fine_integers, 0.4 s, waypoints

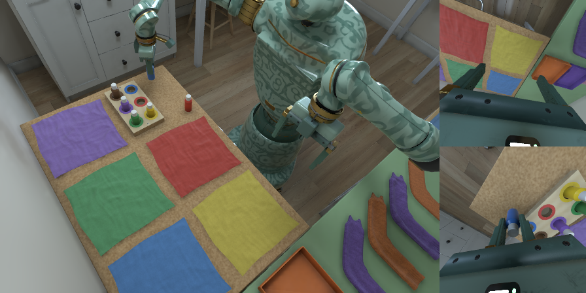R 525 -340 891, 0 0 -100, 61 80 0, 28. L 471 279 1084, 21 2 -98, -8 100 0, 110. Base. Camera 884 391 1636, -40 -35 -85, -77 63 11
52515,-33971,89058,10041,29749,53,2763,47104,27915,108398,-1126,29239,117,11000,0,0,0

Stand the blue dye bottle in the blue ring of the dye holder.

59932,-35489,88974,10017,29696,38,2393,47154,27928,108267,-1125,29249,115,11000,-4,5,-3
